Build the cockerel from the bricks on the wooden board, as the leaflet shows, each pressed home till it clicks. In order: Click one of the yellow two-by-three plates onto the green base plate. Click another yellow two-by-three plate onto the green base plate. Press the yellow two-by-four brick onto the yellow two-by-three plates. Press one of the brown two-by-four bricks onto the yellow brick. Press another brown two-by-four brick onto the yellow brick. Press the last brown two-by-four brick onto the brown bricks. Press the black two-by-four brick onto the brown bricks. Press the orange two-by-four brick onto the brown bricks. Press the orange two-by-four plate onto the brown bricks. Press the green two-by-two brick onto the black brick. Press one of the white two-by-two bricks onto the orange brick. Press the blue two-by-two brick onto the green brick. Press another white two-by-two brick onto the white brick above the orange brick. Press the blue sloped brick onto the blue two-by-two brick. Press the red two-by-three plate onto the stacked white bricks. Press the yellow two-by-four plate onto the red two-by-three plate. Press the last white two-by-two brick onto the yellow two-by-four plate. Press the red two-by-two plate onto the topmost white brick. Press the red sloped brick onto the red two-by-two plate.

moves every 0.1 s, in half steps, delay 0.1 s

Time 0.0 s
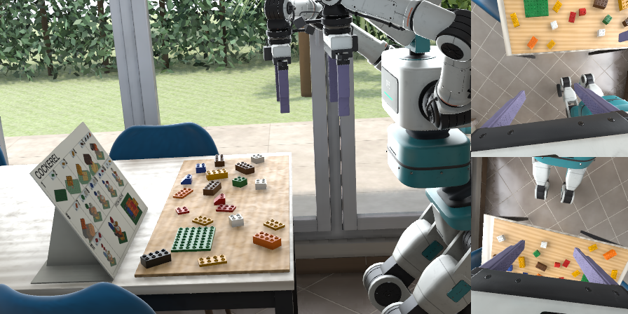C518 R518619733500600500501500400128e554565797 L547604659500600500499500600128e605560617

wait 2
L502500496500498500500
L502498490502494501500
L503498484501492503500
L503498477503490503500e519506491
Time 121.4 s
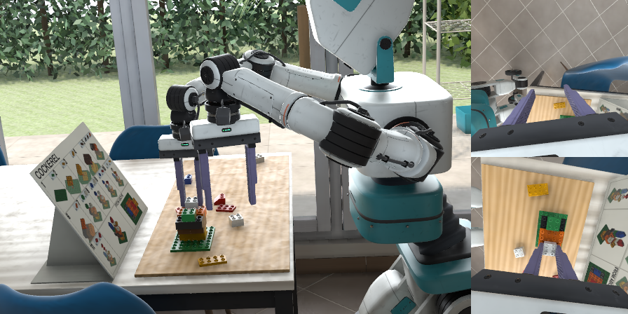C518 R455660661500600500400500508031e501589720 L481630581500600500401500484075e533584531

R501506498
R501508498
R501512498499500497500
R501514498
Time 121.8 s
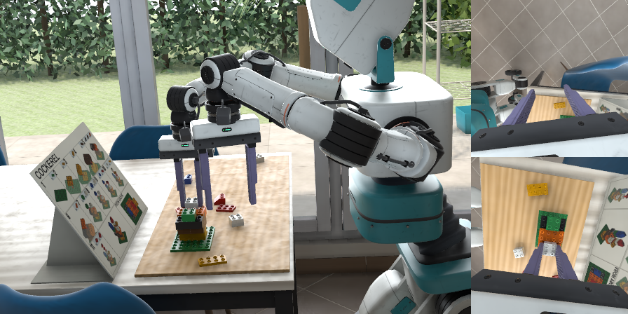C518 R455660661500600500400499508031e501589720 L481630581500600500401500484075e533584531

R502518496
R502520496
hold
hold
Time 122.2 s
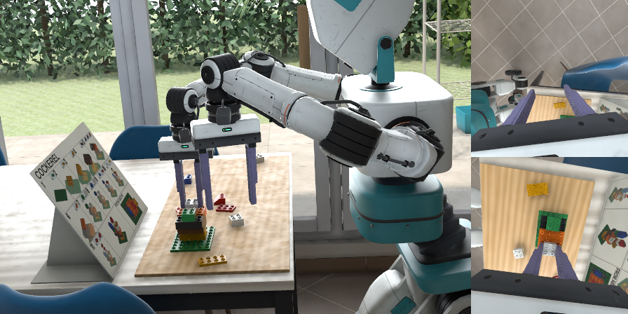C518 R455661661500600500400500508031e501590720 L481630581500600500401500484075e533584531

R501508498
R500502500500500500500
R500500500
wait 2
R500500500500500500513
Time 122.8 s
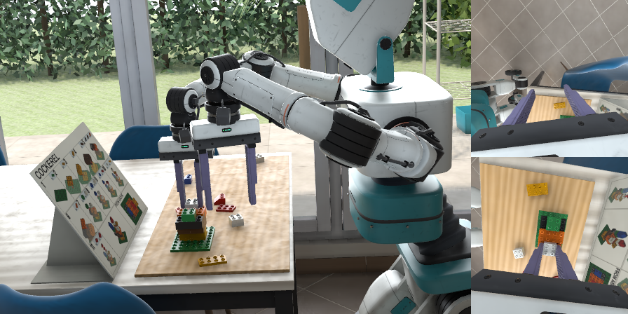C518 R455661661500600500400500508031e501590720 L481630581500600500401500484075e533584531

hold
hold
hold
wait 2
R500488500
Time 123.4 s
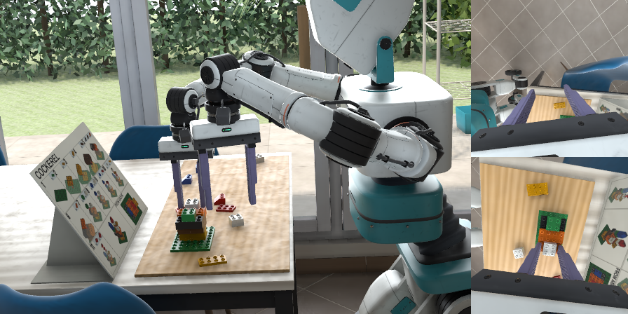C518 R455661661500600500400500508044e501590720 L481630581500600500401500484075e533584531

R500464500
R501454522
R501464564500498500500
R499482598500496500500
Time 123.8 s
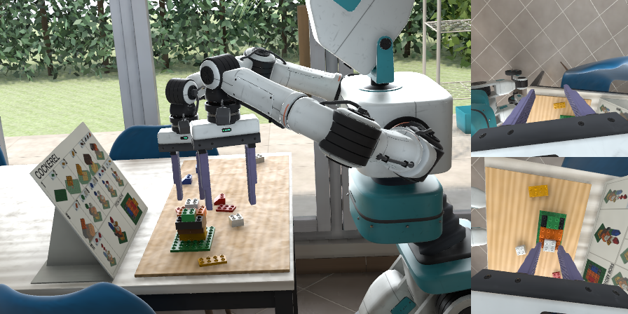C518 R455654663500600500400500508044e502587722 L481630581500600500401500484075e533584531

R500498616
R502510623501496498500e531506590
R501514624501496498500e536508583
R501516624501496498500e539512578
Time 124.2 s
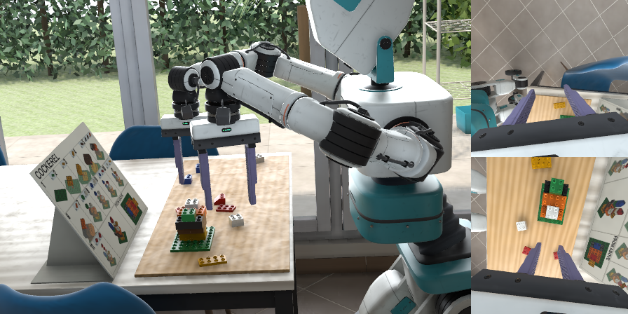C518 R455653687499600500400499505044e508587741 L481630581500600500401500484075e533584531

R502516623
R502516623500498500500
R501516624500496500500
R501514624503496499500
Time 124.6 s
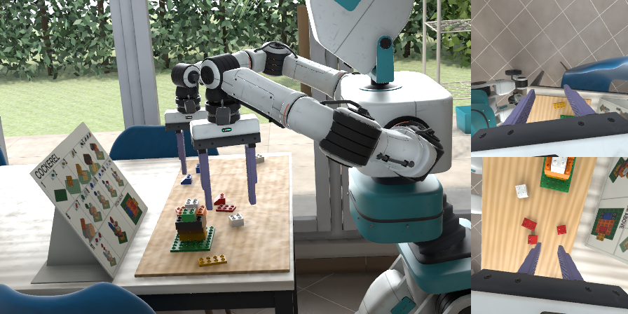C518 R454656715500600499400500503044e517590758 L481630581500600500401500484075e533584531

R500516622503496499500
R500516622e535512535
R501516624500498500500
R499514624502496501500
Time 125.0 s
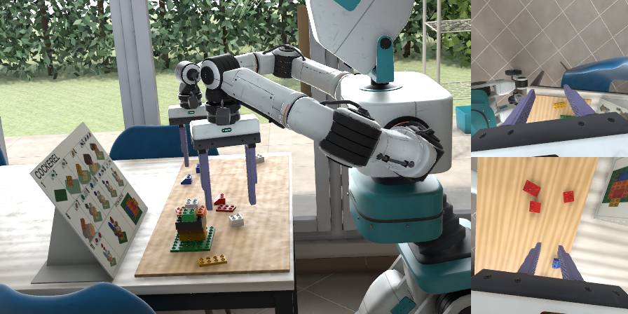C518 R454660746500600499400500500044e527596770 L481630581500600500401500484075e533584531

R499516624
R501518618502498501500
R501520609500496500500
R501528590
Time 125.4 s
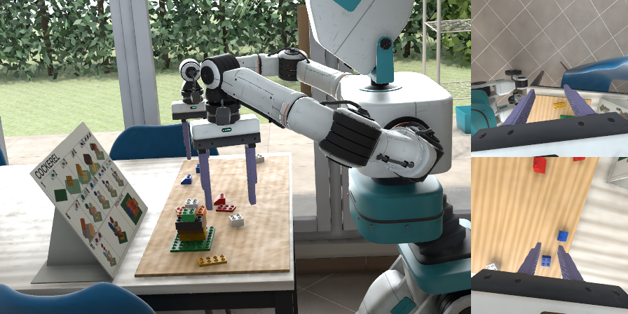C518 R454664770500600499400500498044e529599773 L481630581500600500401500484075e533584531

R499534558
R497530532
R497516512
R499506502
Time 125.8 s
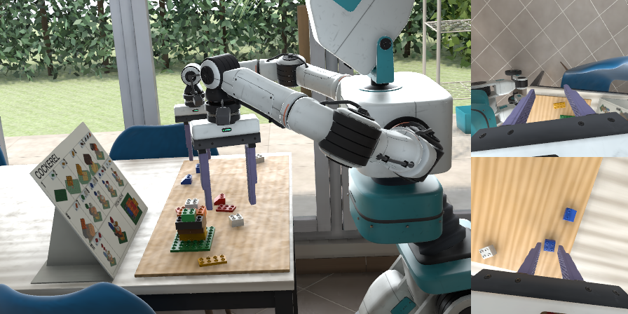C518 R454670784500600499400500496044e528603772 L481630581500600500401500484075e533584531

hold
hold
hold
R500526500
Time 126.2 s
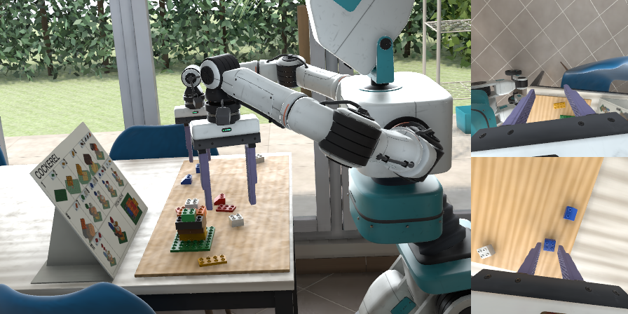C518 R454671785500600500400500496044e528603773 L481630581500600500401500484075e533584531

R500546500
R500538500
R501516498
hold
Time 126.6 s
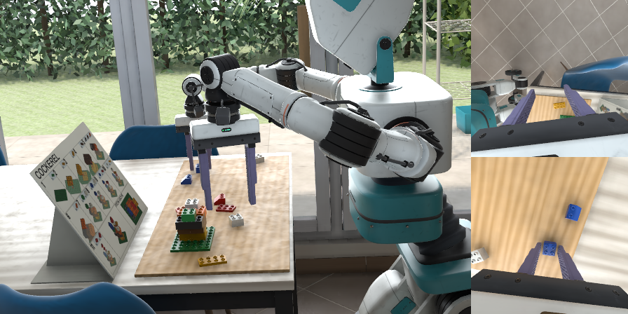C518 R454678784500600500400500496044e528606773 L481630581500600500401500484075e533584531

hold
hold
R499500502500500500460
R500500500500500500460
R500500500500500500460
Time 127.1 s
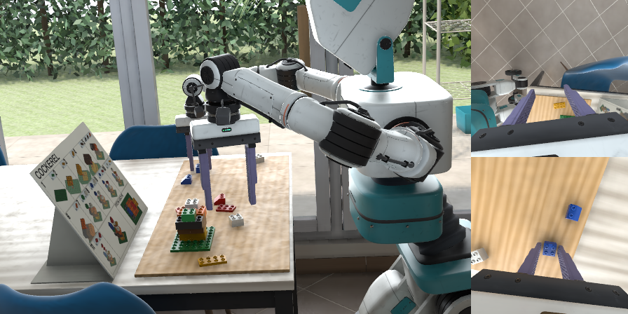C518 R454678784500600500400500496044e528606773 L481630581500600500401500484075e533584531

hold
R500500500500500500490
R501500498500500500490
R499490497500500500490
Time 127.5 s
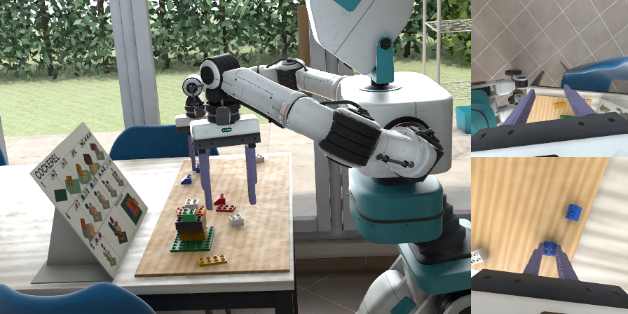C518 R454678784500600500400500496031e528606773 L481630581500600500401500484075e533584531

R500470496e501482498
R500458474
R500456439
R498464408500502500500
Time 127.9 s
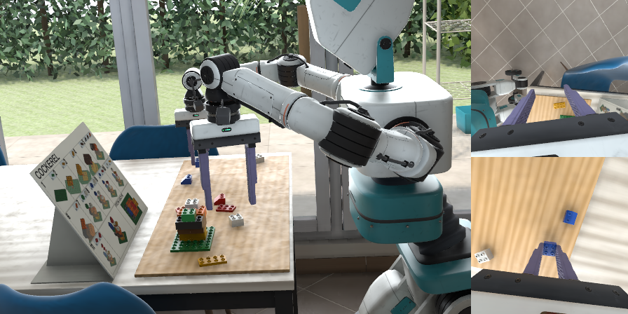C518 R454672780500600500400500496031e529602773 L481630581500600500401500484075e533584531

R498470384500504500500
R498474373
R498476368498502499500e475476476
R498476368498504499500e468476469
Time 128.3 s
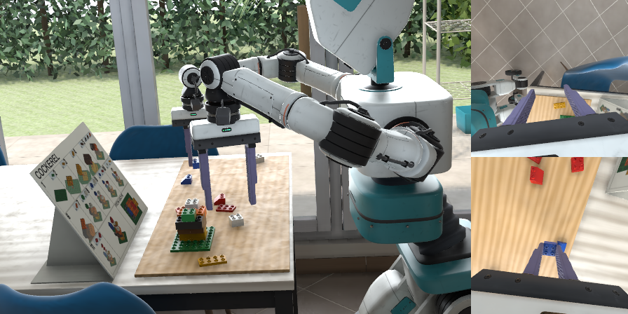C518 R454664750499600501400499499031e527597770 L481630581500600500401500484075e533584531

R498476368498504499500e464478463
R498478368e459476454
R498478368498502499500
R498478368498504499500
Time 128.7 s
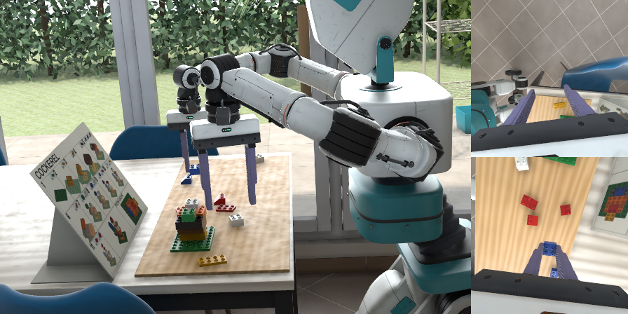C518 R454660725500600501400500501031e520593763 L481630581500600500401500484075e533584531

R498478368
R499478371500504500500
R499478371
R497478370497502501500e463480410
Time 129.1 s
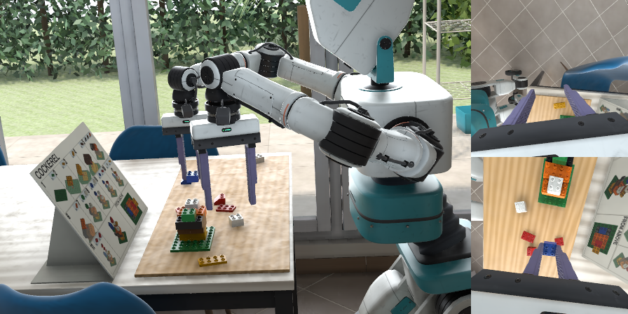C518 R454655696500600501400500504031e510589748 L481630581500600500401500484075e533584531

R498478368497502501500e469480404
R498480373499504502500
R498482377
R497490390499502502500
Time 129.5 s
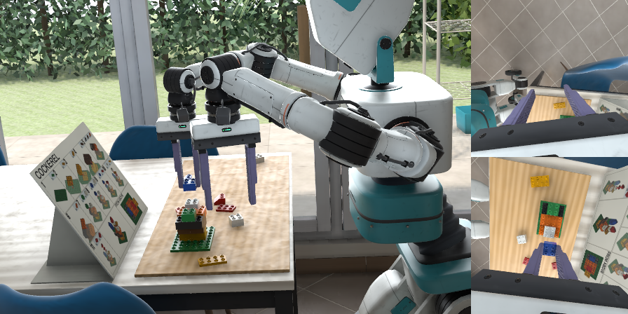C518 R454650663500600501400500506031e502585720 L481630581500600500401500484075e533584531

R498500408
R497512436497502501500
R498520464
R499520487
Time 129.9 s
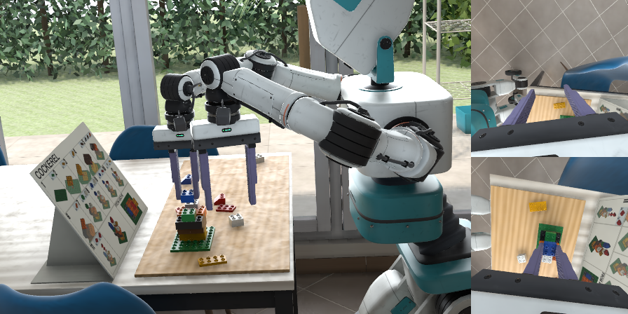C518 R454651649500600500400500508031e501587708 L481630581500600500401500484075e533584531

R500514496500500500500
hold
hold
hold
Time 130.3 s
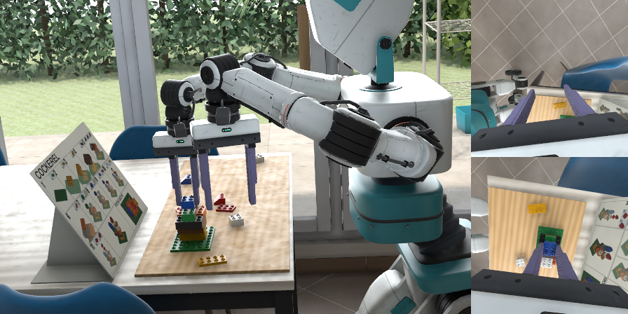C518 R454653648500600500400500508031e501588706 L481630581500600500401500484075e533584531

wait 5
R499502493500502500500
R498502484
R500504485
hold
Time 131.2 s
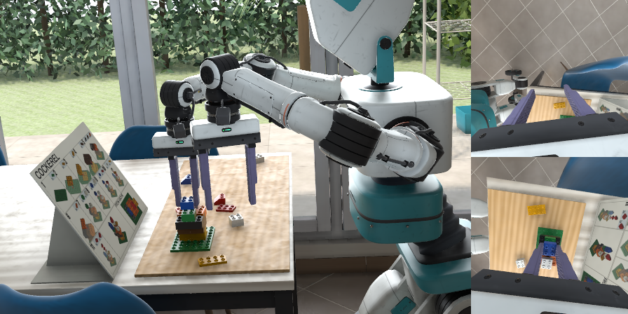C518 R454654646500600500400500509031e501589704 L481630581500600500401500484075e533584531

R501504498
hold
R500504500
hold
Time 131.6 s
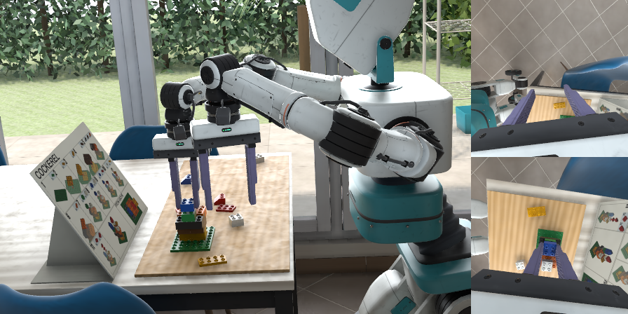C518 R454654645500600500400500509031e501589704 L481630581500600500401500484075e533584531

R499504502
R499506502
R499508502
R501508503503500499500
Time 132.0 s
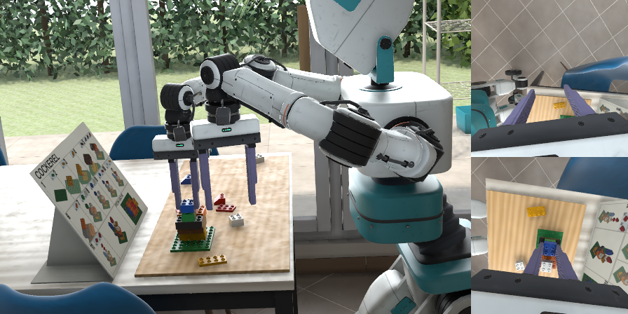C518 R454655645500600500400500509031e501589704 L481630581500600500401500484075e533584531

R501512503
R500516504
R500518504
R502518505
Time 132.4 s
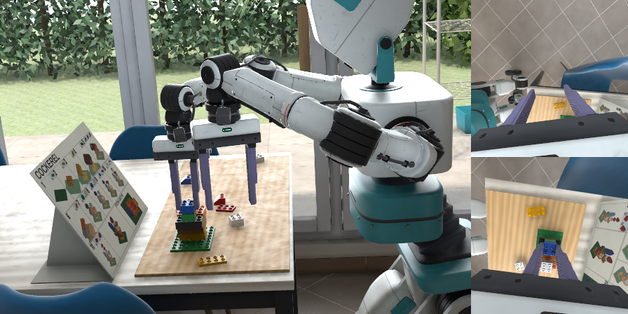C518 R454656645500600500400500509031e501590704 L481630581500600500401500484075e533584531

hold
hold
R501508503
R500502500
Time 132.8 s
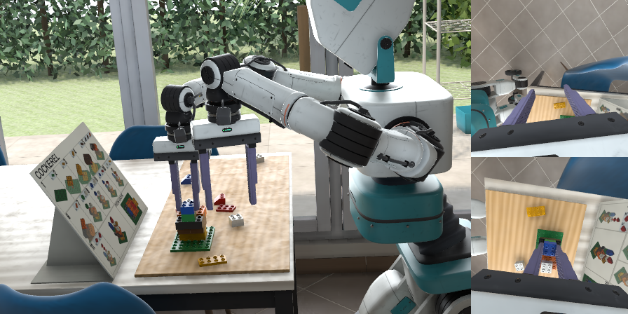C518 R454656645500600500400500509031e501590704 L481630581500600500401500484075e533584531

R500500500500500500500
hold
hold
hold
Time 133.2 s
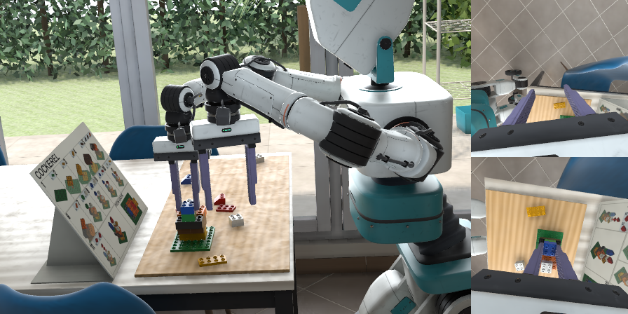C518 R454656645500600500400500509031e501590704 L481630581500600500401500484075e533584531

R500500500500500500513
hold
hold
hold
hold
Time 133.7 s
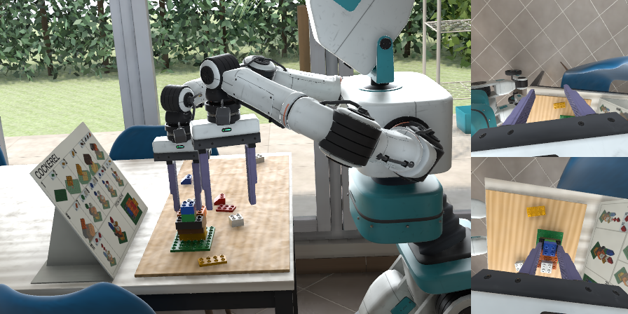C518 R454656645500600500400500509044e501590704 L481630581500600500401500484075e533584531

hold
R500496500
R500476500
R504458502500506500500
R522456520500528500500
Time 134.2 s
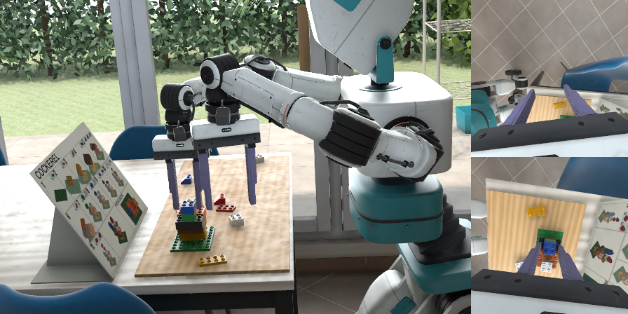C518 R454654645500600500400500509044e501589704 L481630581500600500401500484075e533584531

R542468544500554500500e514458565
R555494560500572500500e519460587
R565520567500582500500e521470592
R568542569501588498500e524482591
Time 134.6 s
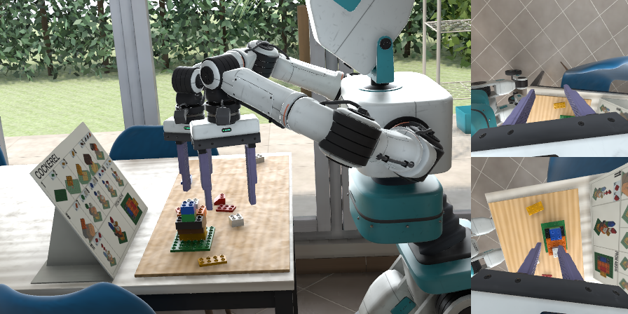C518 R463648656499600500414499551044e505579722 L481630581500600500401500484075e533584531

R567560568499586497500e525490583
R560570563499578497500
R551568553501566498500
R535560535501544498500
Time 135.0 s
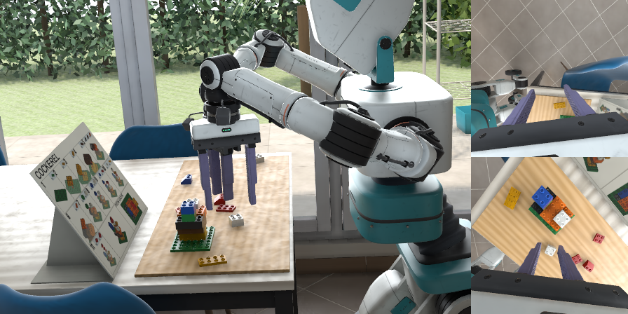C518 R476660669499600500454500589044e509578735 L481630581500600500401500484075e533584531

R518550519501524498500
R507532509500510500500
R501514503
hold
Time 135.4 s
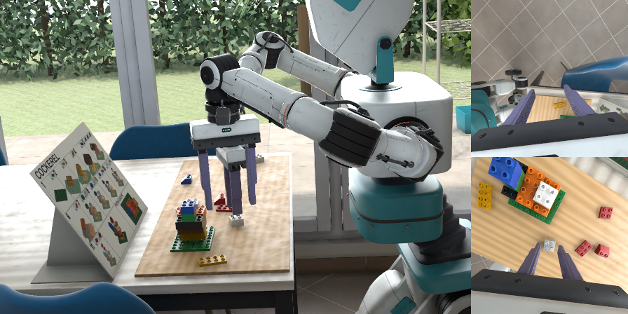C518 R481671674500600500476500597044e510581740 L481630581500600500401500484075e533584531

hold
hold
R500526500
R502548501
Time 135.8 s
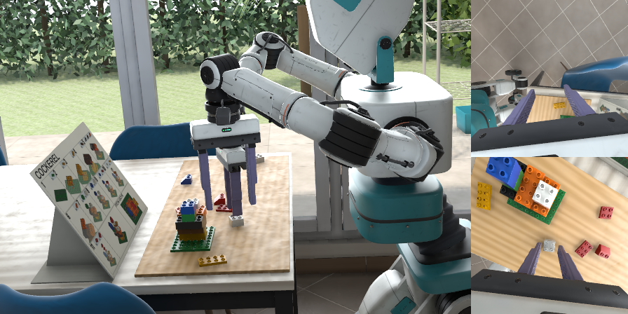C518 R480672674499600500475500597044e510581740 L481630581500600500401500484075e533584531

R502538501
R500514500
hold
hold
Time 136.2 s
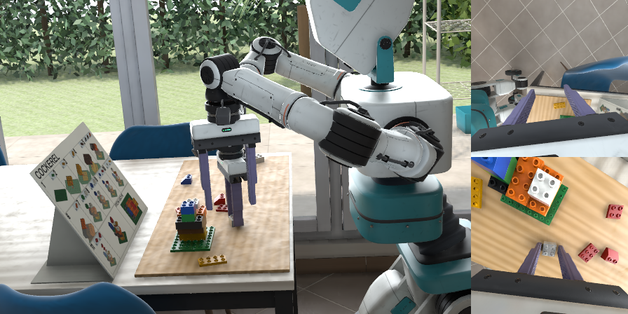C518 R481678674500600500475500597044e508584739 L481630581500600500401500484075e533584531

hold
R500500500500500500460
R500500500500500500460
R500500500500500500460
hold
R500500500500500500468
hold
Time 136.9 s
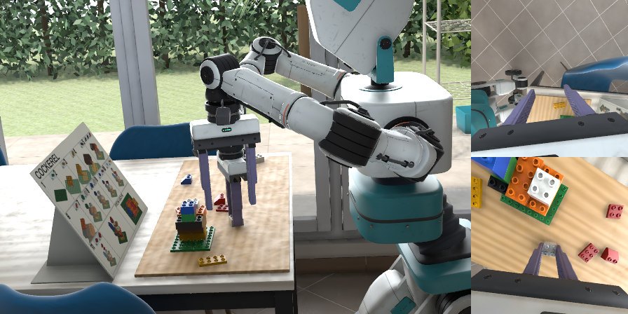C518 R481678674500600500475500597031e508584739 L481630581500600500401500484075e533584531

R500492500
R498476499
R493454495500504500500
R482436490501508498500
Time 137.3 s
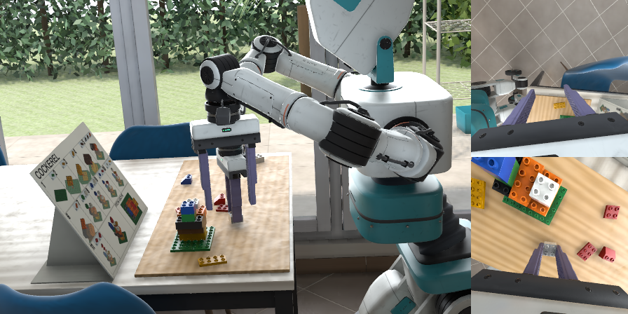C518 R480673674499600500477500597031e509582739 L481630581500600500401500484075e533584531

R469424482501512498500e506470476
R455414474500518500500e502468464
R444420469500522500500e495476452
R436436466500524500500
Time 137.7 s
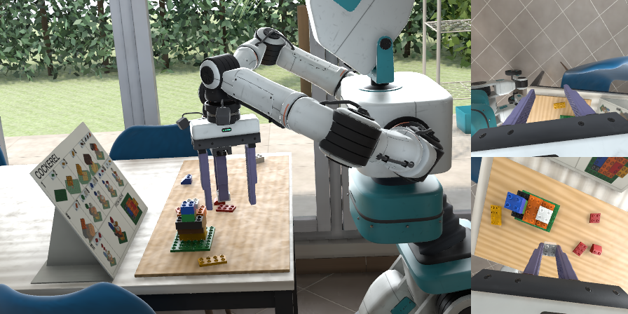C518 R471655668500600500489500599031e509576732 L481630581500600500401500484075e533584531

R434460465502526501500
R440486468501524503500
R456508477499516502500
R476520490499508502500
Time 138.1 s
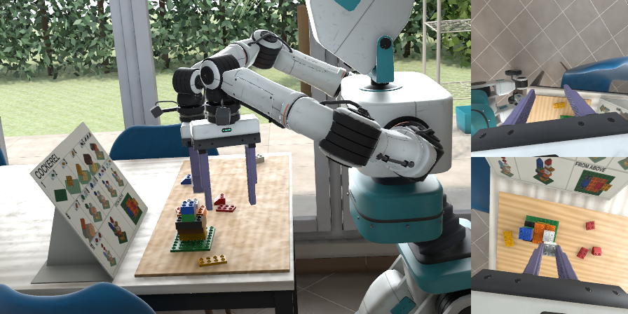C518 R458650661501600500506500600031e506578719 L481630581500600500401500484075e533584531

R492520499499504502500
R498512499
hold
hold
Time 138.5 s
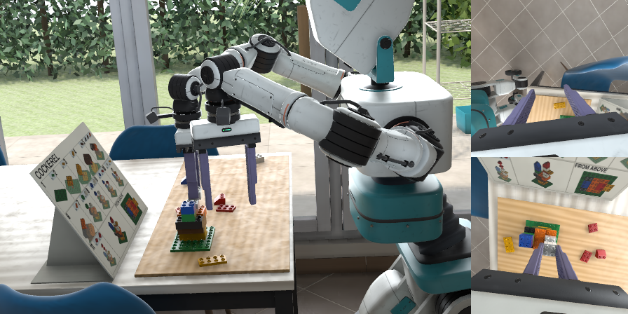C518 R457653661500600500508500600031e505579719 L481630581500600500401500484075e533584531

hold
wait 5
R493502501
R486502503
R487504501
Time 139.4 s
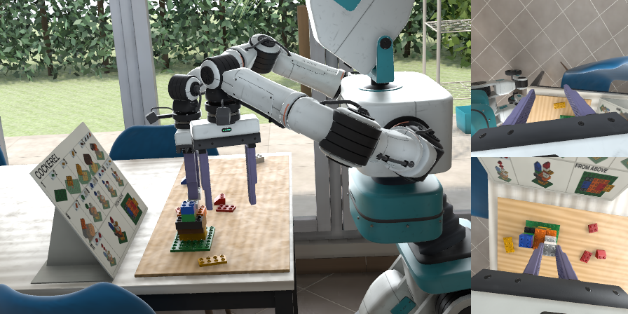C518 R457653661500600500508500600031e505579719 L481630581500600500401500484075e533584531

hold
R496502500
R497502501
R500504500
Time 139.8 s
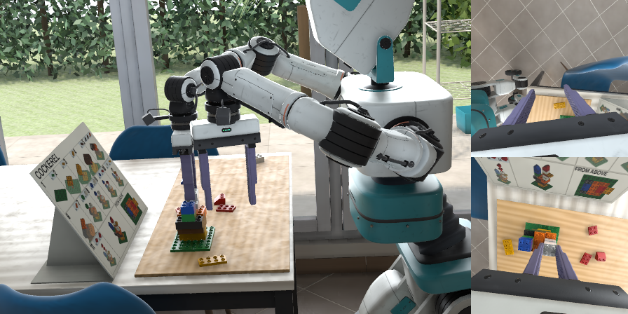C518 R455654661500600500508500600031e504580717 L481630581500600500401500484075e533584531

R500504500
R500504500
R500504500
R501506498
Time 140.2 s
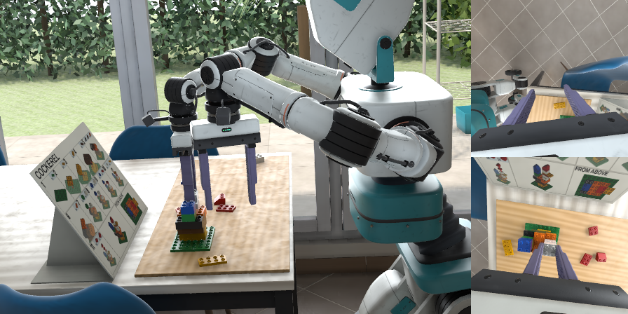C518 R455655661500600500508500600031e504581718 L481630581500600500401500484075e533584531

R501510498
R501512498
R502514496
R502518496
R502520496
hold
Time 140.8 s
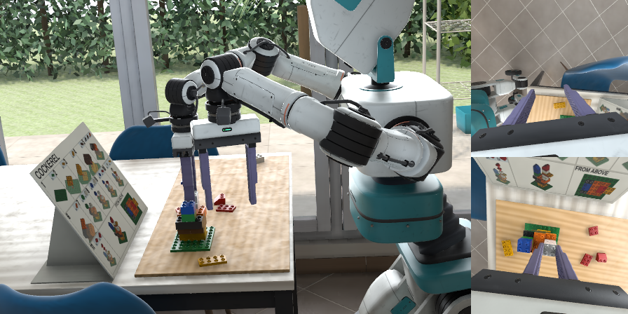C518 R455656661500600500508500600031e504581717 L481630581500600500401500484075e533584531

hold
R501508498
R500502500
hold
R500500500
hold
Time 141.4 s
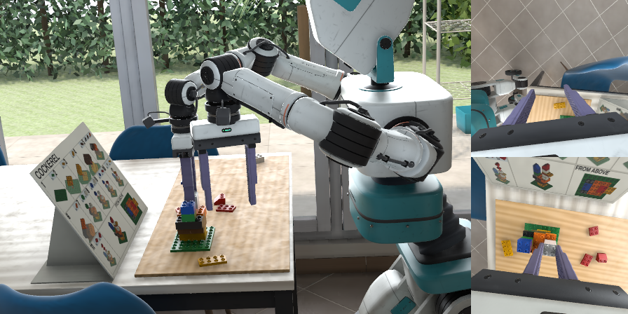C518 R455656661500600500508500600031e504581718 L481630581500600500401500484075e533584531

hold
R500500500500500500513
hold
hold
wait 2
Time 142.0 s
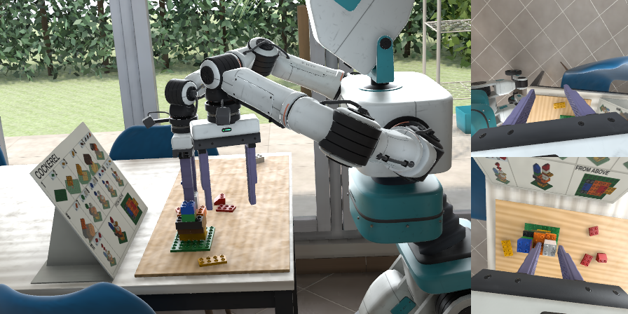C518 R455656661500600500508500600044e504581718 L481630581500600500401500484075e533584531

hold
R500488500
R500464500
R498454525
R495468567
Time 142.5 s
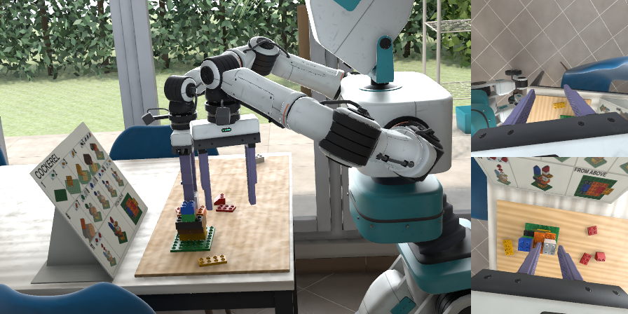C518 R454651662500600500508500600044e505579719 L481630581500600500401500484075e533584531

R493492603
R489512622
R489522628e524508582
R489526628
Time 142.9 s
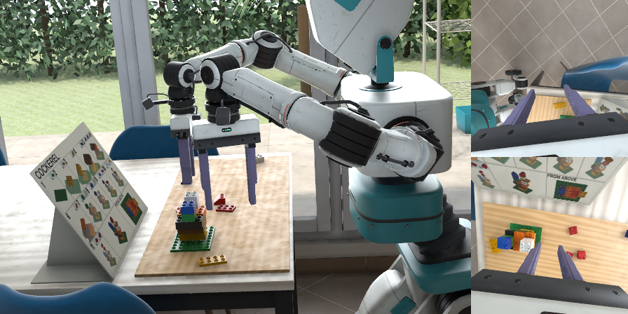C518 R452650685500600500508500600044e509579737 L481630581500600500401500484075e533584531

R489526626
R491526627
R489526628
R489526628
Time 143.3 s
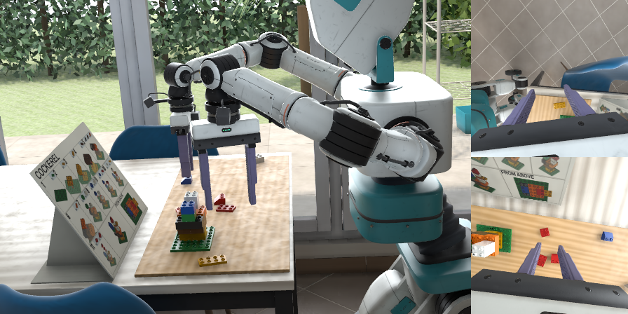C518 R450655710500600499508501600044e514583749 L481630581500600500401500484075e533584531

R489526628e523522543
R489526628e520520535
R489526622502498501500
R491530612
